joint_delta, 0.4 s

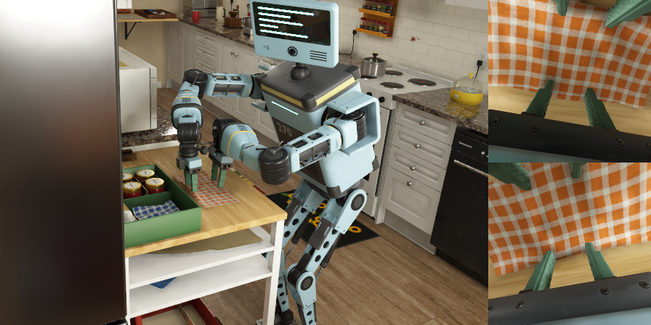R joints 122 13 -112 82 -75 73 67, 515 -42 26, -9 0 -100, 5 100 0, 49. L joints 99 9 -85 104 70 -96 89, 410 -37 27, 9 -2 -100, -7 -100 1, 49. Torso joints 424. Base. Camera 1272 1506 848, -49 -78 -39, -86 51 6

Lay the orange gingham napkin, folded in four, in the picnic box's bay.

R490500494499492491500501 L497501484493494518498500 T501 B500500500
